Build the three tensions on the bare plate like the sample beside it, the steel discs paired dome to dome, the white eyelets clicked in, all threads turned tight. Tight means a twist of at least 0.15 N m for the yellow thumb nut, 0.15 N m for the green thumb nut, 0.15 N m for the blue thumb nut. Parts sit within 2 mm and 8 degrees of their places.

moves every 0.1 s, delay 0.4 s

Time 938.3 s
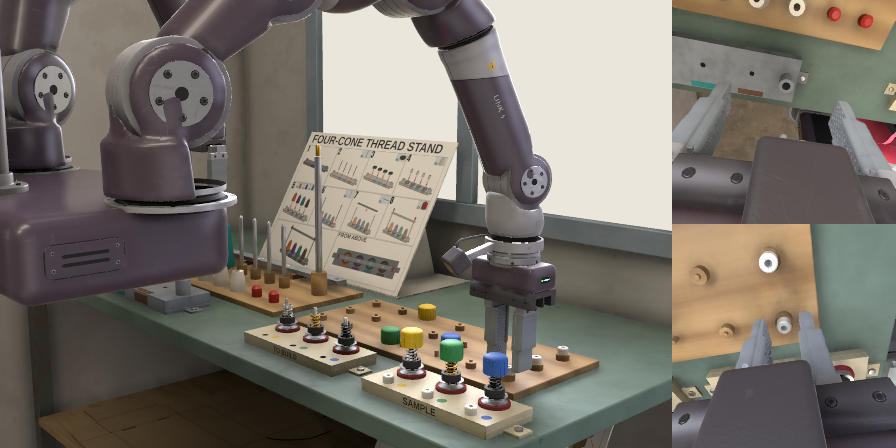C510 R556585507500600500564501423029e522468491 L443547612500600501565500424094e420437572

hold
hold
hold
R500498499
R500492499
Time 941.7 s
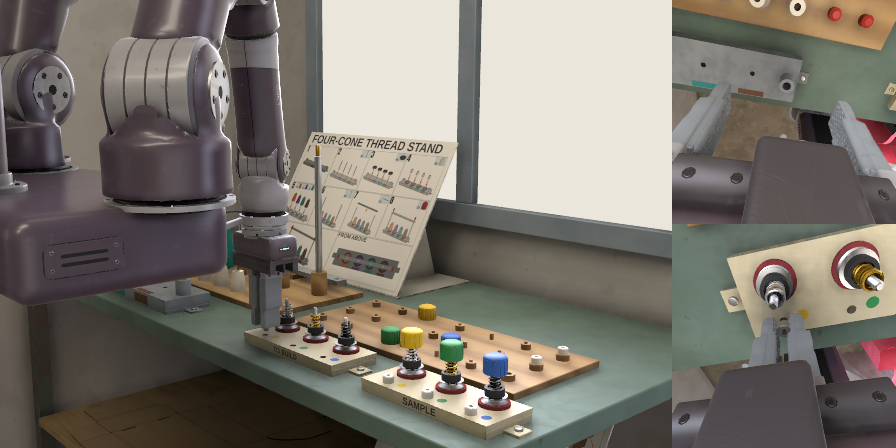C510 R476584551500600500564500423012e471462524 L443547612500600501565500424094e420437572

R500505499
R500505499
R500506499
R500508499
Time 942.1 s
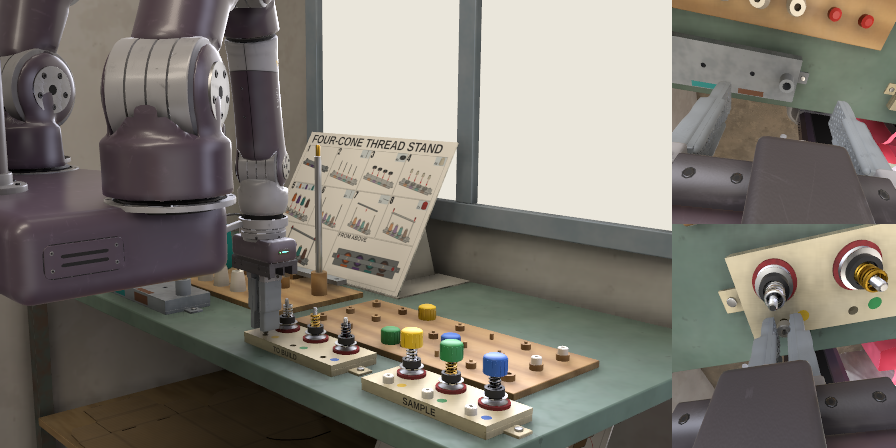C510 R476585551500600500564500423012e471463525 L443547612500600501565500424094e420437572

R500506499
R500503499
R500502499
hold
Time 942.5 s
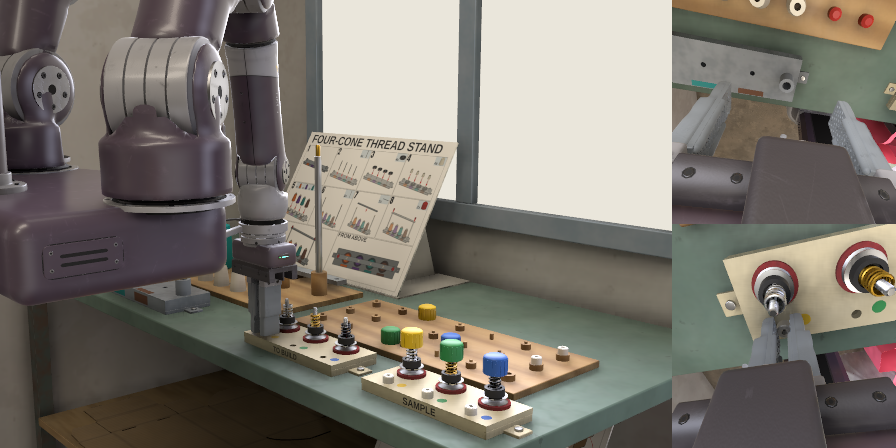C510 R476587551500600500564500423012e471465526 L443547612500600501565500424094e420437572

hold
R500501499500500500509
R500500499
R500498499500500500509
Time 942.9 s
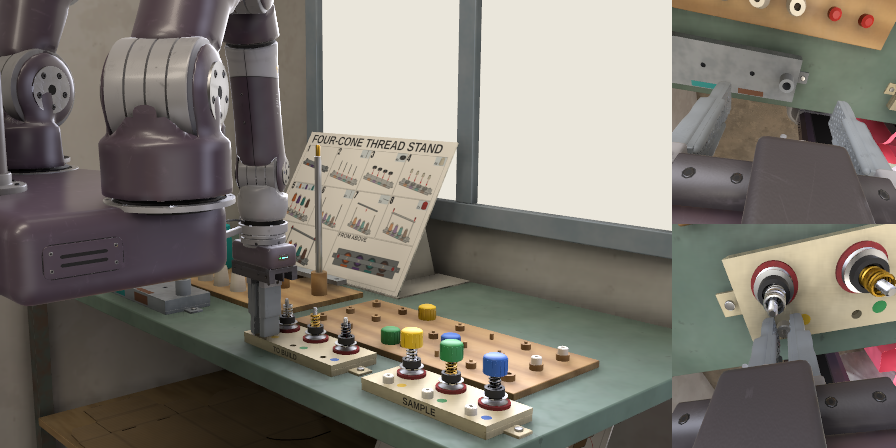C510 R476587551500600500564500423012e471465525 L443547612500600501565500424094e420438572

R500496499
hold
R500496499501500500509
hold
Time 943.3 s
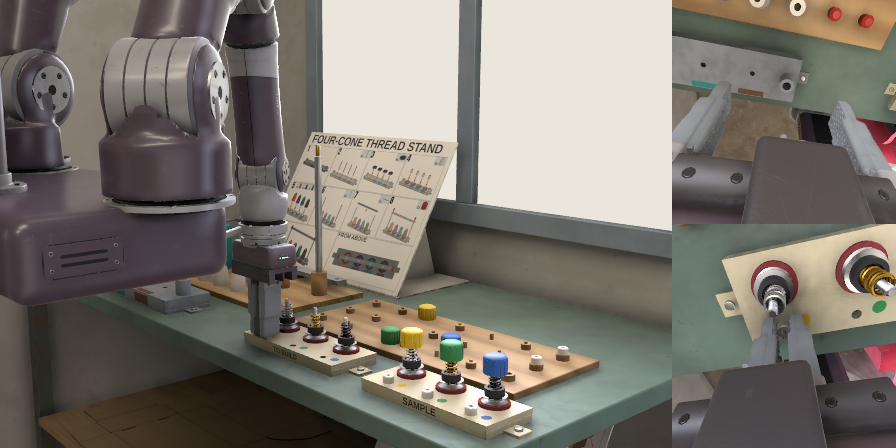C510 R476587551500600500564500423013e471465526 L443547612500600501565500424094e420438572

hold
R500498499500500500512
hold
R500498498
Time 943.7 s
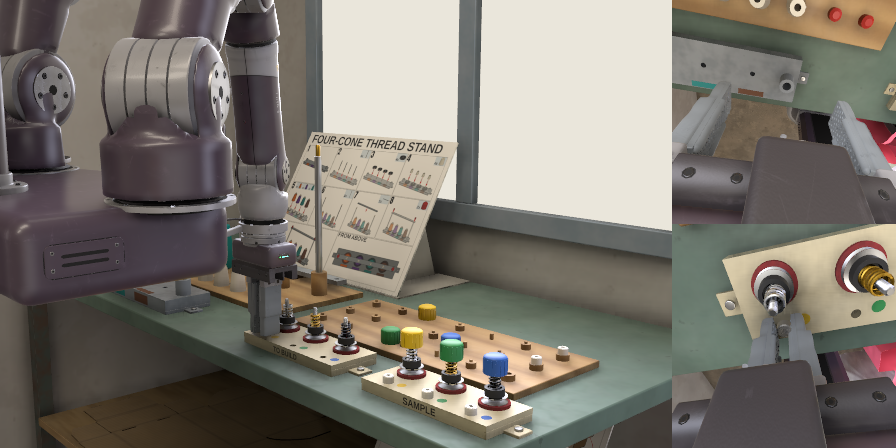C510 R476587551500600500564500423014e471464525 L443547613500600501565500424094e420437572

R500493499
R501485499
R506473496
R514466493500500500503
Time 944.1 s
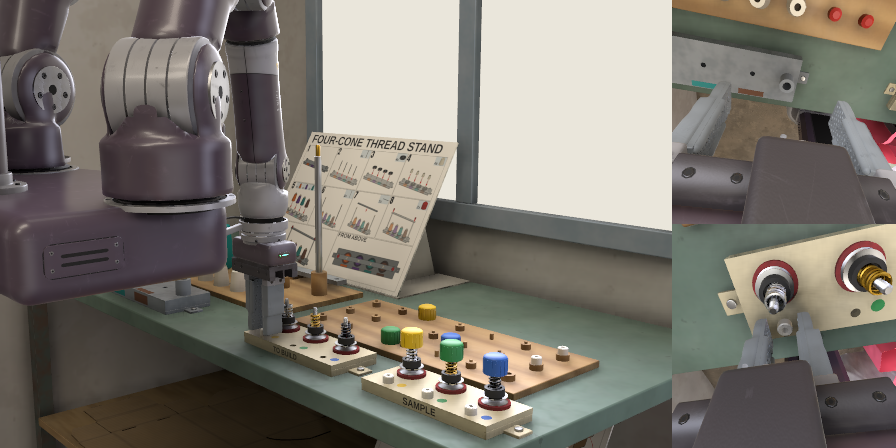C510 R476586551500600500564500423026e471464525 L443547612500600501565500424094e420437572

R529476488
R544491482
R551499480
R552501480
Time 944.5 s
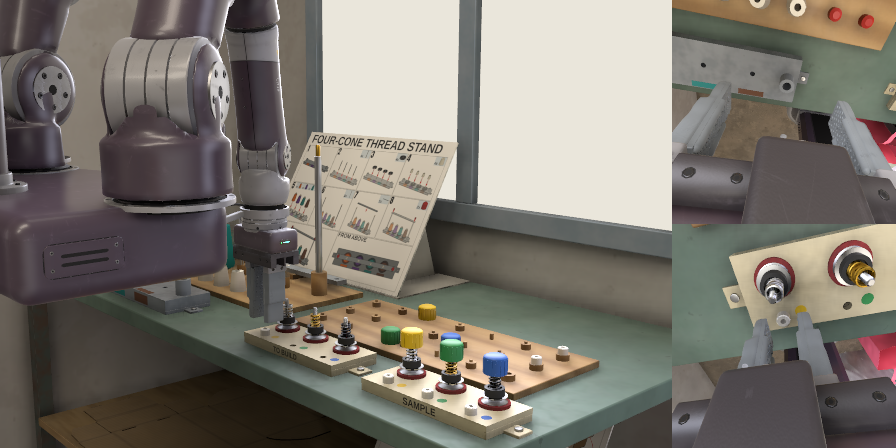C510 R477579551500600501564501423026e471458522 L443547613500600500565500424094e420437572

R551501480
R551501479
R551501479
R552502479
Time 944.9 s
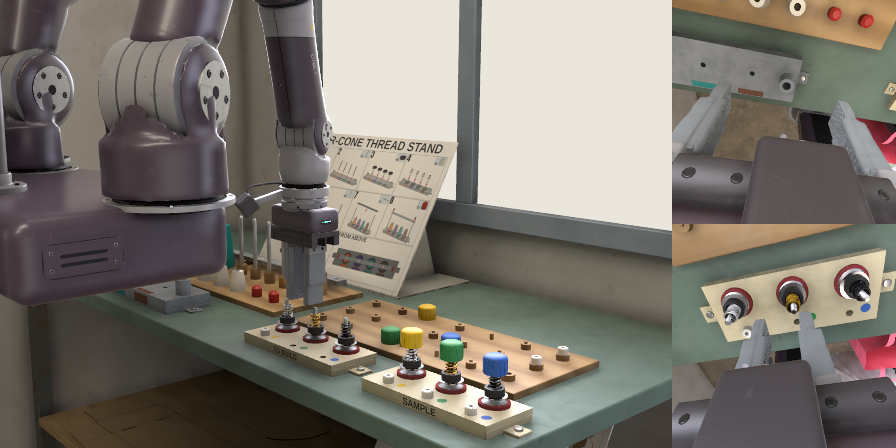C510 R491573545500600501564501423029e482453515 L443547612500600501565500424094e420437572

R553502479
R552502480
R552502480
R552502479500499499500
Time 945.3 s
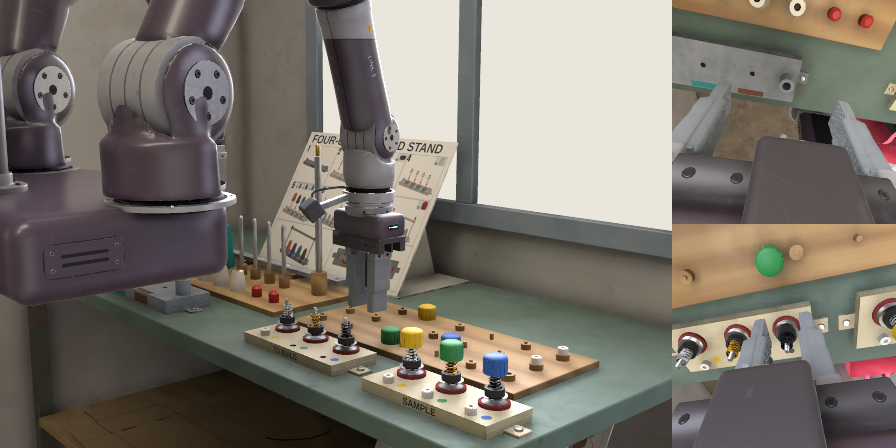C510 R516574536499600501564501423029e496455509 L443547612500600501565500424094e420437572

R552501479
R551502480
R548505481
R542509483
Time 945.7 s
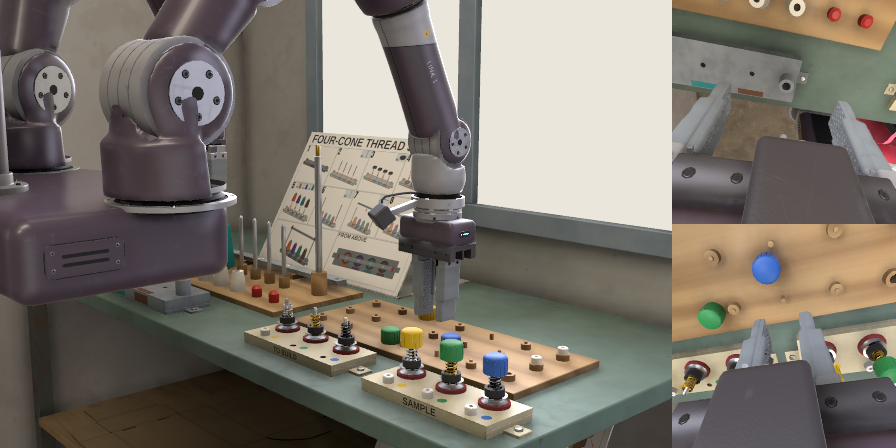C510 R538575528499600500564501423029e508459503 L443547612500600501565500424094e420437572

R527512489
R513513495
R503508498
R500502499
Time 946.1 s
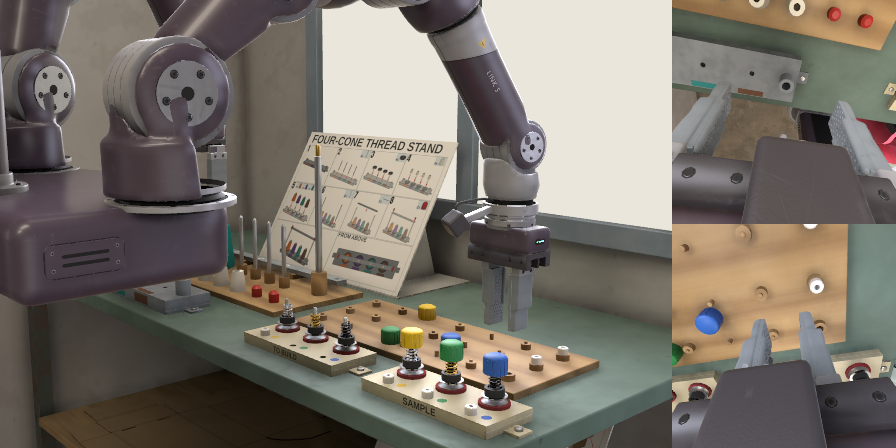C510 R560576519500600500565501424029e520466496 L443547612500600501565500424094e420437572

hold
hold
hold
hold
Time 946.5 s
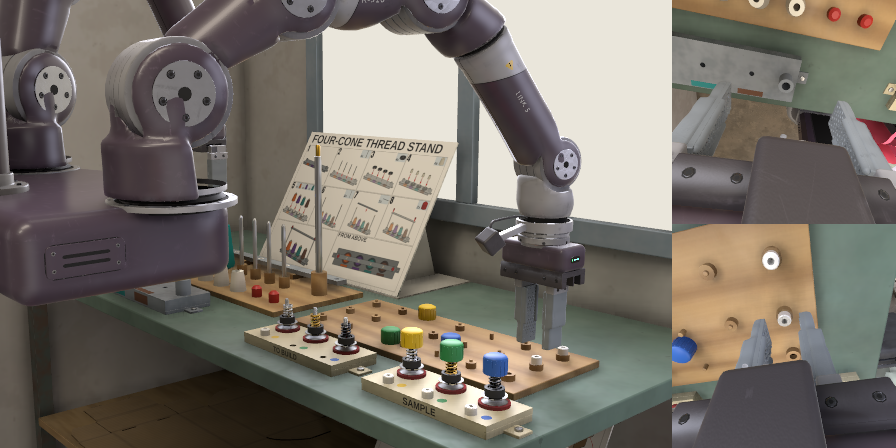C510 R567581516500600500565500424029e524473495 L443547612500600501565500424094e420437572

R499500500
hold
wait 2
R499504499
R498510498
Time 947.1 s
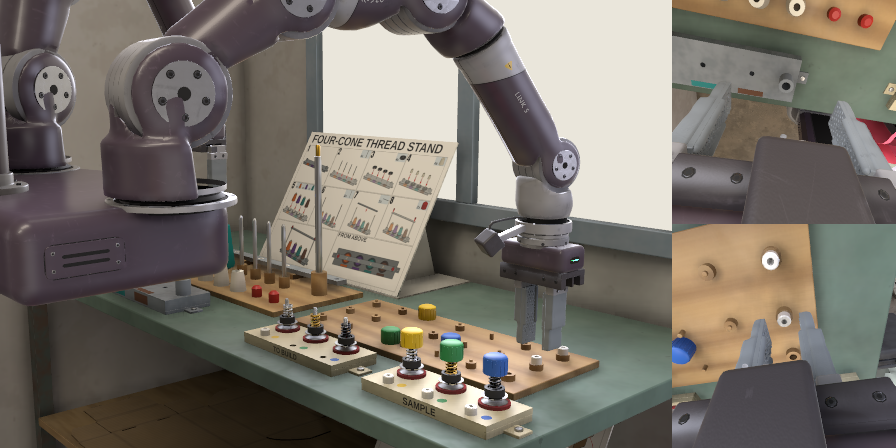C510 R567581516500600500565500424029e524473495 L443547612500600501565500424094e420437572

R498512498
R499510499
hold
R500501500
